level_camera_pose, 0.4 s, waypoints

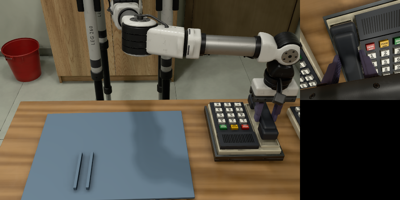R 328 634 683, 0 100 0, -100 0 0, 37. Base. Camera 725, 0 64 77, 100 0 0
R582658421500600500400500500037 B500500500

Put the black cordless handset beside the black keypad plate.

R583659421500600500400500499029
